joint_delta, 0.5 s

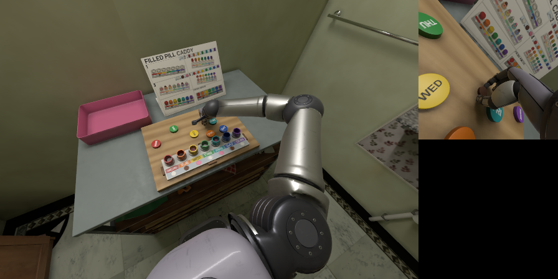R joints 104 54 55 97 57 43 -113, 580 -226 38, 2 0 -100, 100 -9 2, 11, tips 13 23 104, 13 56 105, 5 37 62, -8 34 55. Torso joints 769. Base. Head -26 55. Camera 116 -34 591, 51 -25 -82, -44 -90 0

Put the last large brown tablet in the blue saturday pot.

R531527499536511526491489t500506499i500495499m500500498r500500498 B500500500
